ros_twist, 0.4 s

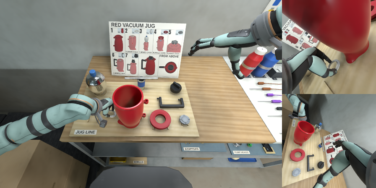R 388 -201 1183, 0 0 -100, 71 71 0, 81, tips 13 -32 89, 18 110 89, 3 111 91. L 403 142 900, 0 0 -100, -91 42 0, 13, tips 13 -21 104, 13 -57 105, 5 -36 60. Base. Head 0 48. Camera 108 0 1419, 61 0 -79, 0 -100 0

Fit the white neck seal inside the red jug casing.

right_twist: {linear: {x: 0.000, y: 0.000, z: 0.000}, angular: {x: 0.00, y: 0.00, z: 0.00}}
right_gripper: {position: 0.081}
right_thumb: {thumb_x: 0.000, thumb_y: 0.000, thumb_z: 0.000}
right_index: {index_x: 0.000, index_y: 0.000, index_z: 0.000}
right_middle: {middle_x: 0.000, middle_y: 0.000, middle_z: 0.000}
left_twist: {linear: {x: -0.002, y: -0.002, z: 0.105}, angular: {x: 0.02, y: 0.02, z: -0.04}}
left_gripper: {position: 0.011}
left_thumb: {thumb_x: 0.000, thumb_y: 0.000, thumb_z: 0.000}
left_index: {index_x: 0.000, index_y: 0.000, index_z: 0.000}
left_middle: {middle_x: 0.000, middle_y: 0.000, middle_z: 0.000}
cmd_vel: {linear: {x: 0.000, y: 0.000}, angular: {z: 0.000}}
head: {pan: 0.00, tilt: 0.00}
